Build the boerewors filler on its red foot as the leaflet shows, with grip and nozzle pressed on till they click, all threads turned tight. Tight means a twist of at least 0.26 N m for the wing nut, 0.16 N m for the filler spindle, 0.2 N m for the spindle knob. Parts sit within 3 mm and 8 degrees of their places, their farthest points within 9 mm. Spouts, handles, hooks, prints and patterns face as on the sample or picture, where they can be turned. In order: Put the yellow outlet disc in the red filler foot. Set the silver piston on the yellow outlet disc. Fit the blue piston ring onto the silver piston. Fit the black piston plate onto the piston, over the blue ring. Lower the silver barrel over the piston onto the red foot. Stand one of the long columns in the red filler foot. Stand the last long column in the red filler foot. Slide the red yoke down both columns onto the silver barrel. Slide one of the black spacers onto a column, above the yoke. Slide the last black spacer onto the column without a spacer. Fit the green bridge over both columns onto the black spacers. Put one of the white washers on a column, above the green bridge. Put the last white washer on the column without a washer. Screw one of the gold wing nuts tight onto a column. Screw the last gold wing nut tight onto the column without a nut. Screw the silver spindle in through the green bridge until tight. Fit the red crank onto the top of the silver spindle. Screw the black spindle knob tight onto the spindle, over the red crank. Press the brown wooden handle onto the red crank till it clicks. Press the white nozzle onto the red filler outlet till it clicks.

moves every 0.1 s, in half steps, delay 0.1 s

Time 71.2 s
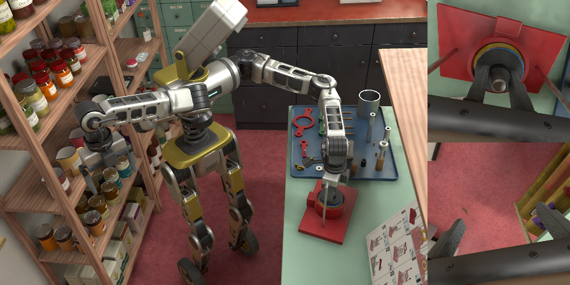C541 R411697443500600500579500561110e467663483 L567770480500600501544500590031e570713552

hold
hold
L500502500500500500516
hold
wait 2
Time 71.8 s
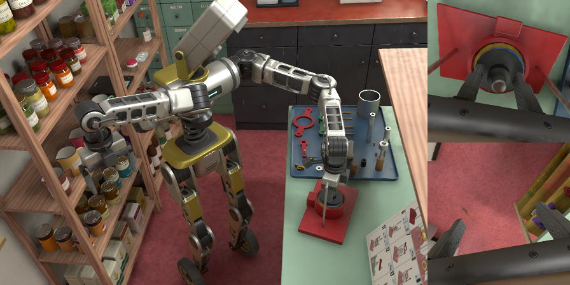C541 R411697443500600500579500561110e467663483 L567771480500600500544500590047e570713552

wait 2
L500480500
L500454500
L502424499
L500404500
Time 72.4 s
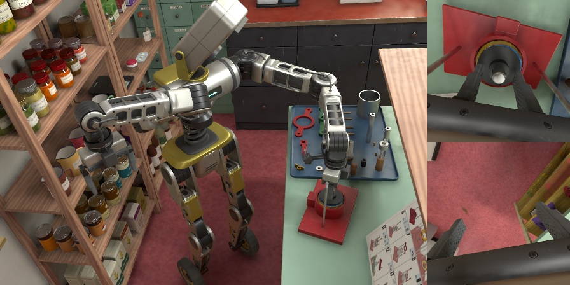C541 R411697443500600500579500561110e467663483 L567764480500600500544500590047e571711552

L502392504
L500392511500498500504
L504400531500494500500
L508414555502492499504e518450544
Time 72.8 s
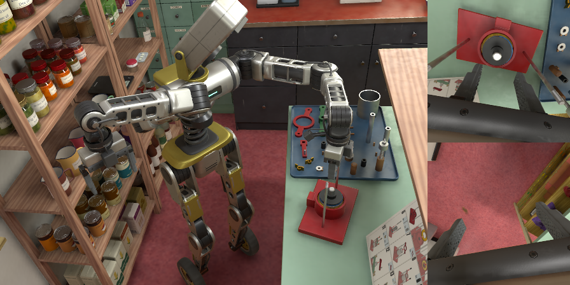C541 R411697443500600500579500561110e467663483 L568740482500600500543500590051e571700552

L513440579500490500500e528450573
L514466596501486502505e531470591
L514488607501486502500
L515500609500486500505
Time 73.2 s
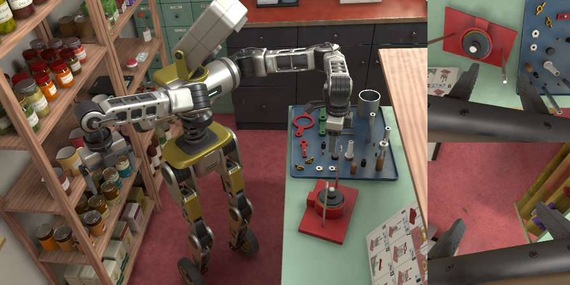C541 R411697443500600500579500561110e468663483 L570729500500600500535500594060e577691567

L515506609501484502500
L515508609503484501505
L515510609503484501500
L517508608500486500505
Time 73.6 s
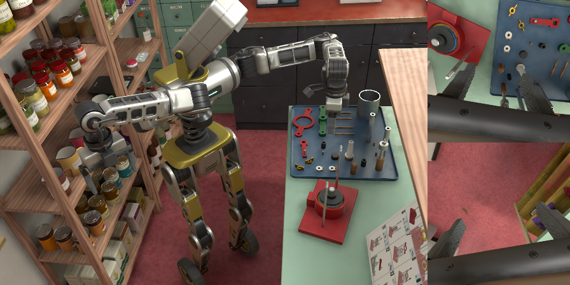C541 R411697443500600500579500561110e468663483 L574730524500600500524500597070e580694590

L517508608500486500500
L515508609503484501505
L515506609503484501500
L515506609500486500505
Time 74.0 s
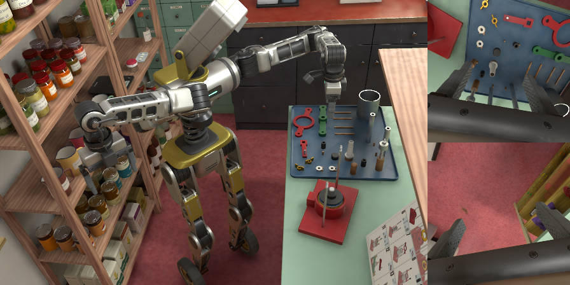C541 R411697443500600500579500561110e467663483 L577731548500600500512500599080e576698614

L515506609500486500500
L517508608502484499504
L520510606503484501500
L524512605501486502505e434520566
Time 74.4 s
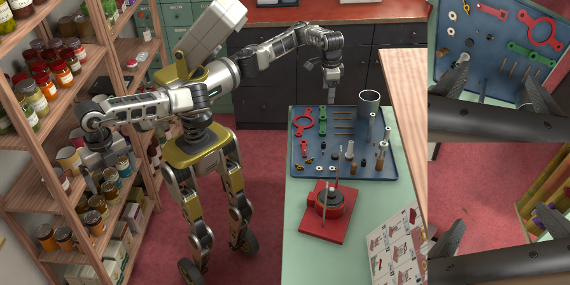C541 R411697443500600500579500561110e467663483 L581733572500600500501500600089e565702636

L537518599500486500500e438512558
L552526589502486499503e447492546
Re500498500 L566534575502488499500e464474528
L579540560500490500500e485478511
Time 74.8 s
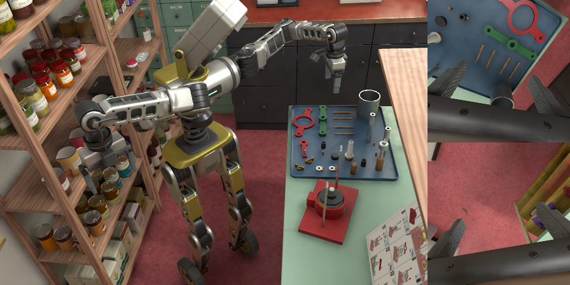C541 R411697443500600500579500561110e468663483 L590738593499600500490500599097e551704649

L588546546500492500500e513492490
L594548533501494497503
L595550525501494497500
L596550523
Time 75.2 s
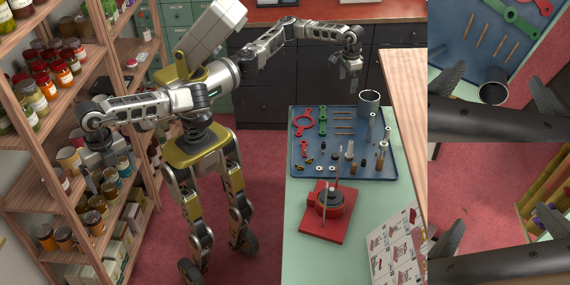C541 R411697443500600500579500561110e467663483 L609748603500600500484500599100e552701648

L595550521500496500500
L588548520499494498503
L568542513501496497500
L546530507501498497500
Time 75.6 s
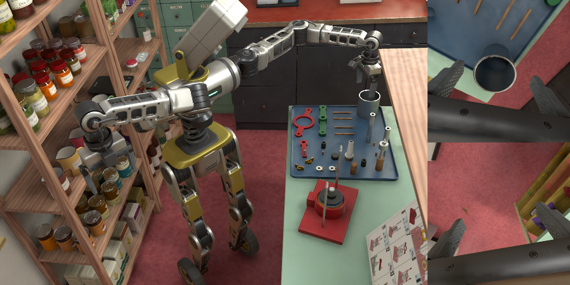C541 R411697443500600500579500561110e467663483 L629758609499600500480500598103e562702639

L524516501
hold
hold
hold
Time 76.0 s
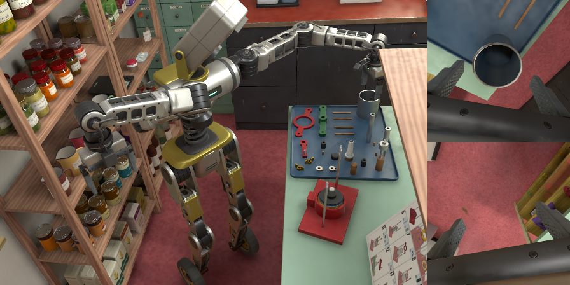C541 R411697443500600500579500561110e467663483 L633761610500600500480500598103e566703634

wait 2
L499500498
hold
L501500497
hold
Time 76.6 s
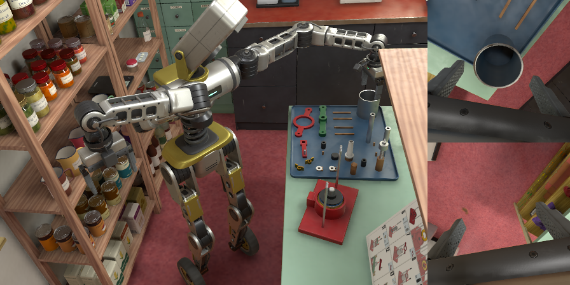C541 R411697443500600500579500561110e467663483 L633761609500600500480500598103e566703635

hold
hold
L500512500
L501526502
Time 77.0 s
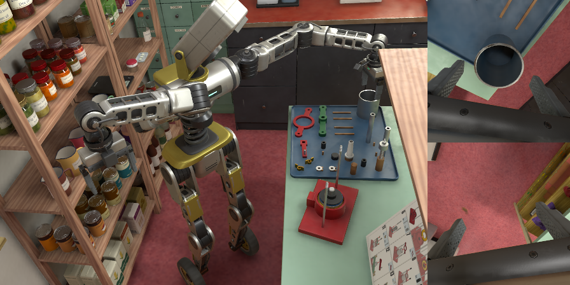C541 R411697443500600500579500561110e468663483 L633762609500600500480500598103e566703634

L499536503
L498540501498500501500
L500532500
L501522502
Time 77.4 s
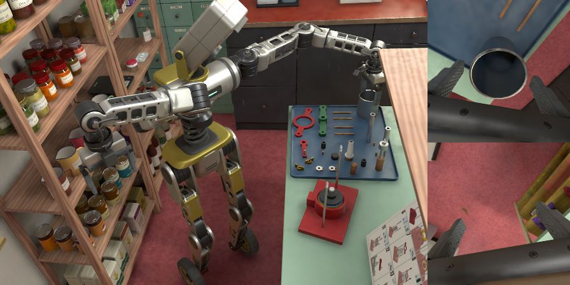C541 R411697443500600500579500561110e468663483 L633770609500600500480500598103e566703634

L500512500
hold
hold
L500498500500500500476
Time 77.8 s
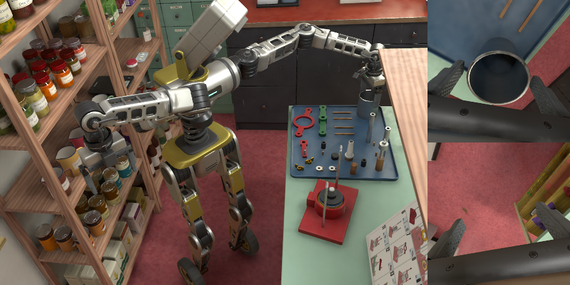C541 R411697443500600500579500561110e467663483 L633772609500600500480500598103e566703633

hold
hold
hold
hold
L500500500500500500493
L500500500500500500504
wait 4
L497480499
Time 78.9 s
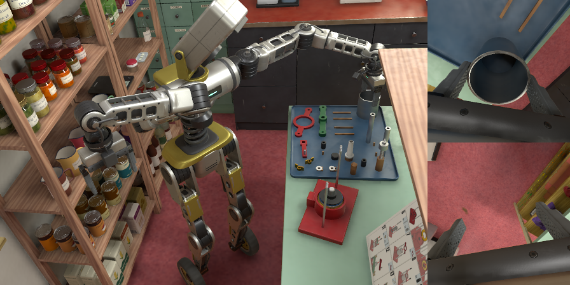C541 R411697443500600500579500561110e467663483 L633772609500600500480500598084e566703633

L490460496
L466448492500502500500
L441444488500506500500
L419450482500510500500e454492551
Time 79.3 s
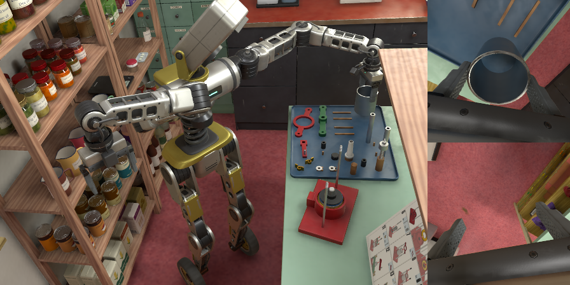C541 R411697443500600500579500561110e468663483 L628764608500600500481500598084e564702637

L406462472500512500500e451498549
L408468451498512501500
L418470432498512501500
L431472416500514500500
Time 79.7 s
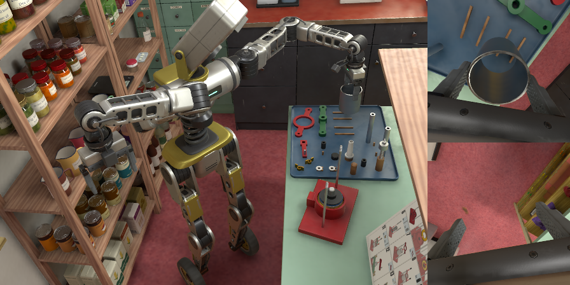C541 R411697443500600500579500561110e468663483 L609755600500600500490500599084e554701646

L440474408501514502500
L447474403499512503500
L449474402498512501500
L449476402500514500500
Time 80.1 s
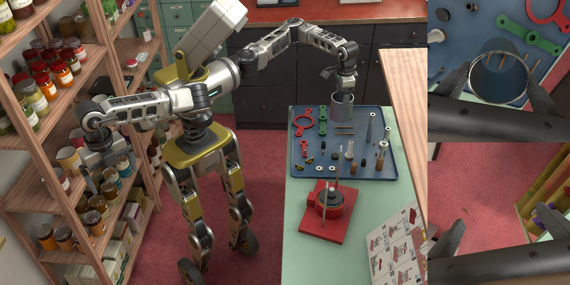C541 R411697443500600500579500561110e468663483 L596750580500600500499500600084e558701643

L449476402500514500500
L449478404498514501500
L451478403498514501500
L451478403500514500500
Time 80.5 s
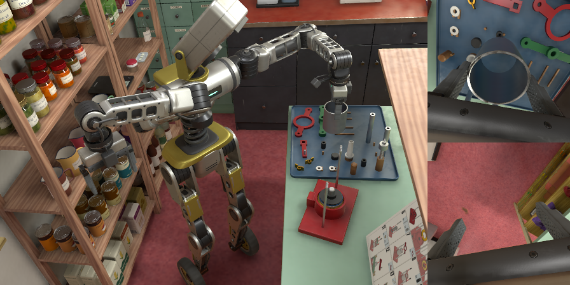C541 R411697443500600500579500561110e468663483 L585746559500600500510500600084e569702630

Re500500500 L450480401500514500500e542498409
L450482401498514501500e534492406
L450482401498512501500e528494400
L449484404500512500500e521496394
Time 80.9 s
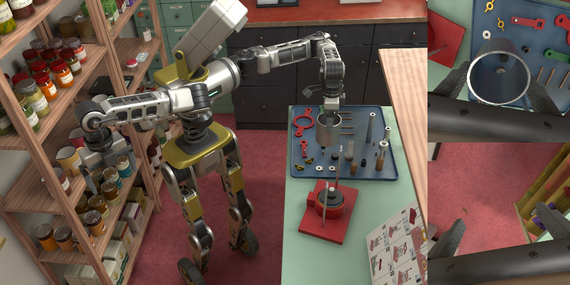C541 R411697443500600500579500561110e468663483 L575742540500600500519500598084e578702610

L451484403500514500500e512494393
L453482403498514501500e502490391
L457482401498512501500e493490390
L466482397499512498500e485490391
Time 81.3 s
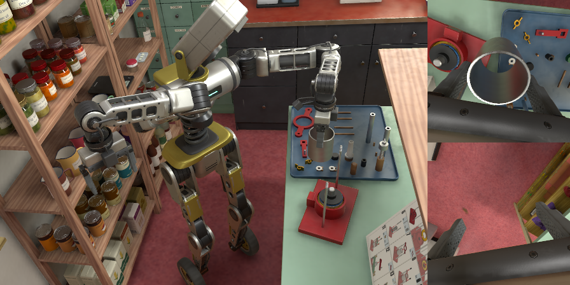C541 R411697443500600500579500561110e468663483 L563739515499600500530500595084e581701586

L480484394499512498500e477486399
L499490394498514501500
L521500398498514501500
L536520416497510499500
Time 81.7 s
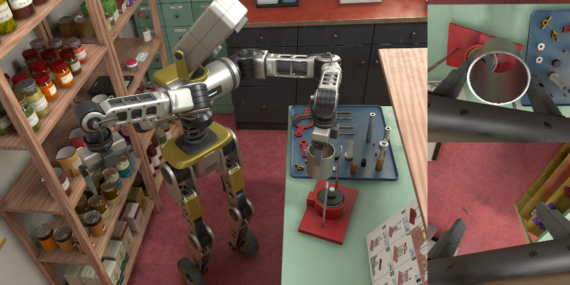C541 R411697443500600500579500561110e468663483 L560737495499600501538500593084e576699563

L540542436499508498500
L531548465
L517542489
L506522500
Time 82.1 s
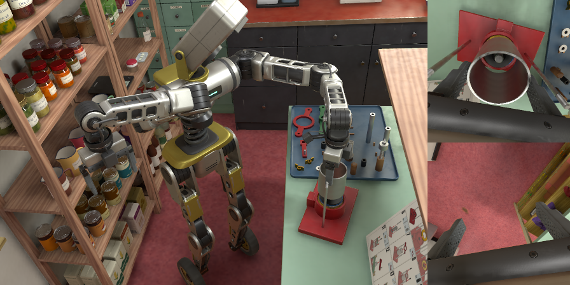C541 R411697443500600500579500561110e468663483 L567745480500600501543500590084e570701551

L503506503
hold
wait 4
L499496503
hold
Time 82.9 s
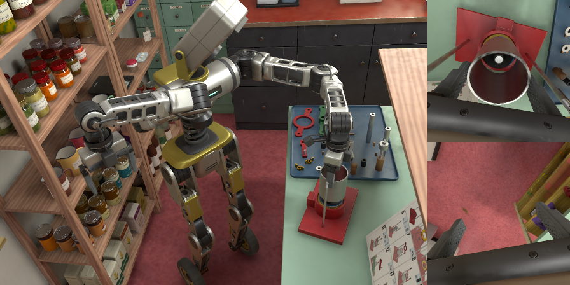C541 R411697443500600500579500561110e468663483 L568748480500600500543500590084e571702551

hold
hold
L500508500
L501520502498500501500
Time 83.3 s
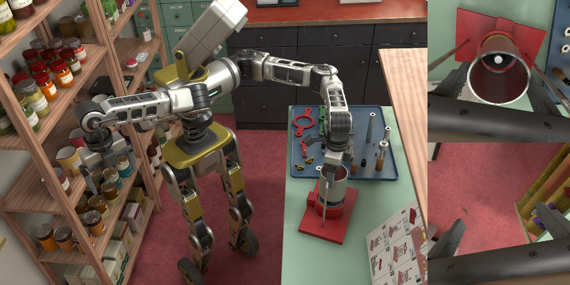C541 R411697443500600500579500561110e468663483 L568748480500600500543500590084e571702552

L499522503
L498516501
L499512498
L500508500
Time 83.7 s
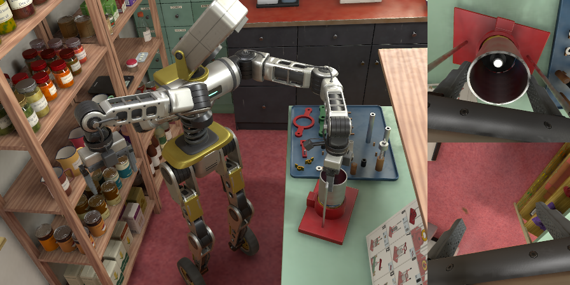C541 R411697443500600500579500561110e468663483 L568753481499600500543501590084e571705553

L500504500
hold
L497500499
L497500499
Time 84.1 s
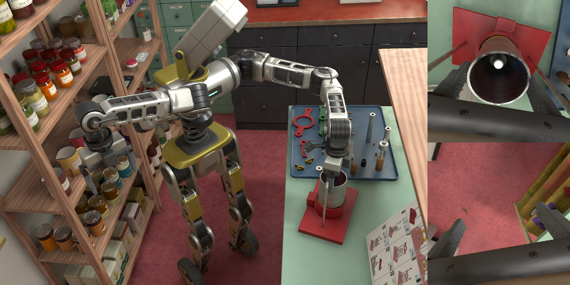C541 R411697443500600500579500561110e468663483 L568754480499600500543501590084e571706553

L497502499
L499504498
L500508500
L500510500
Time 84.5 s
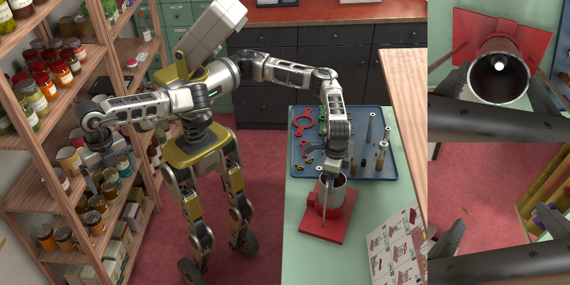C541 R411697443500600500579500561110e468663483 L567755480499600500543501590084e571706552

hold
hold
hold
L500502500500500500514
hold
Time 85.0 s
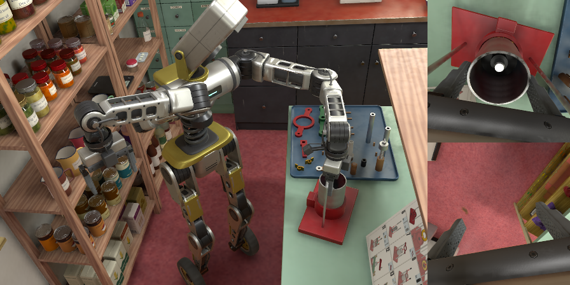C541 R411697443500600500579500561110e468663483 L567757480499600500543500590084e571707552

hold
hold
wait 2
L501482502
L501458502
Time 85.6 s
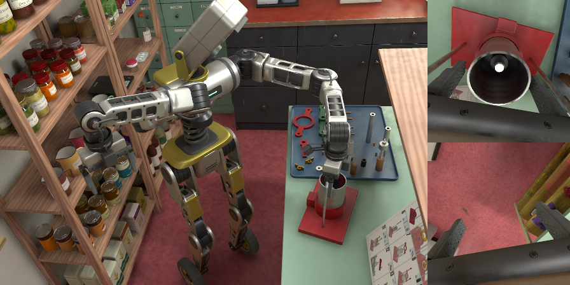C541 R411697443500600500579500561110e468663483 L567757480499600500543501590098e571707552

L504430500
L513416501500500500495
L543434510498500496500
L576466521497498493494
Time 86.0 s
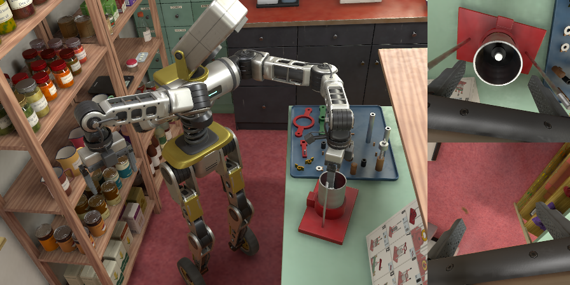C541 R411697443500600500579500561110e468663483 L569743480499600499544501590093e571700552

L592496533499496492500
L588514546498496490493
L573518565495496487500
L558514582495496487493
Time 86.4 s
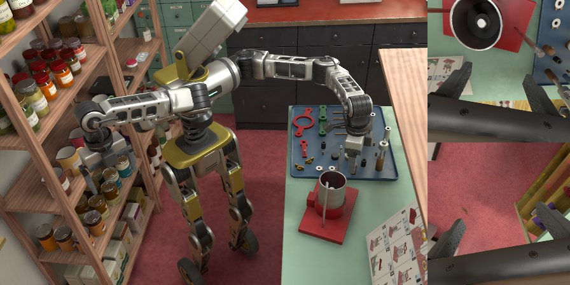C541 R411697443500600500579500561110e468663483 L587740487506600498541500591080e574699559

L548512590495496487500
L543512593495498487493
L541510593495496489500
L542508595497496488494
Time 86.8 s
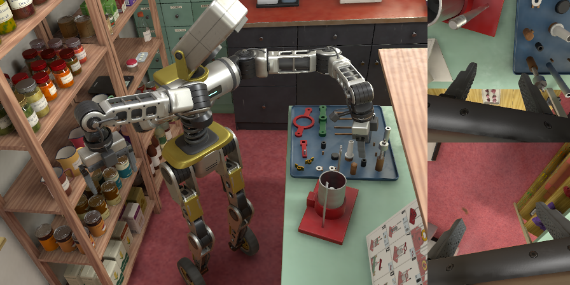C541 R411697443500600500579500561110e467663483 L598743507516598493539500592066e580701581

L542510595496496486500
L541510593495496489492
L541508593495496489500
L541508593495496487494
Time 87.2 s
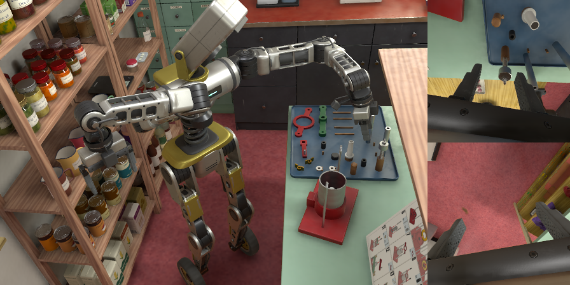C541 R411697443500600500579500561110e467663483 L606745525524597491537499593052e580703603

L541510593495496487500
L543508593497496488493
L539508590497496488500
L537508584495498489497
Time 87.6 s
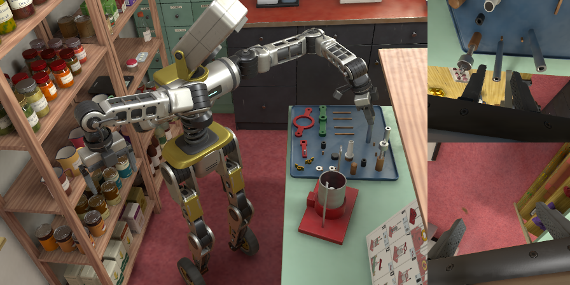C541 R411697443500600500579500561110e467663483 L617747548535593488533500594039e573703622

L528510566497498493500
L519512546498498494500
L511508521
hold
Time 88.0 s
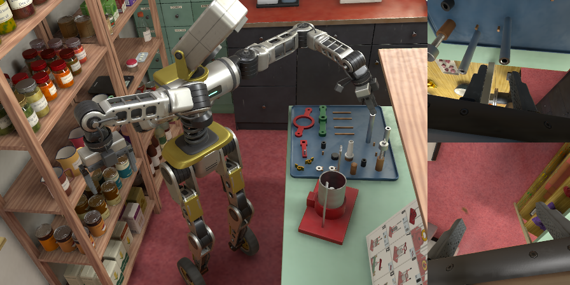C541 R411697443500600500579500561110e467663483 L623749563541590486532500595036e566702634

hold
hold
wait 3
L499502498
hold
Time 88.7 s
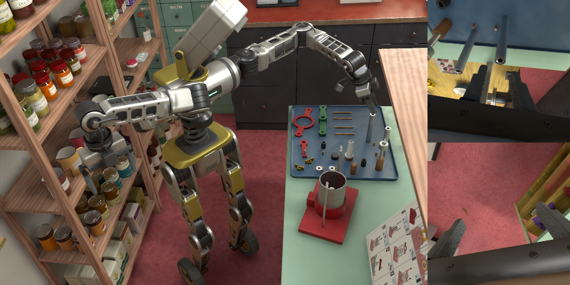C541 R411697443500600500579500561110e468663483 L623750564541590486532500595036e566702635

hold
hold
L502510499
L502522499
L502532499499498498500
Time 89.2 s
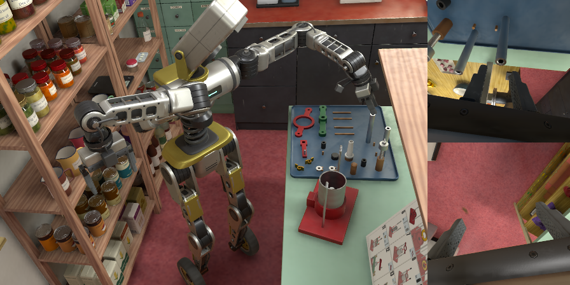C541 R411697443500600500579500561110e468663483 L623751564541590486532500595036e566702634

L500534500
L498528501500500500500
L501520502
L500510500
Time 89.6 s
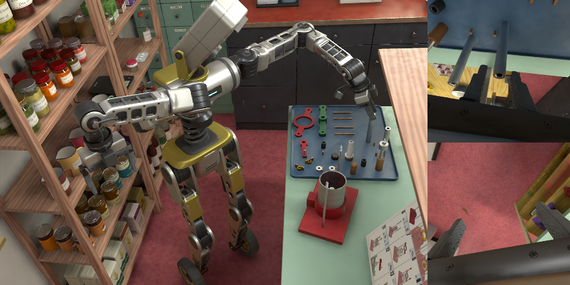C541 R411697443500600500579500561110e468663483 L624757564542590486531500595036e566703634

hold
hold
L500500500500500500474
hold
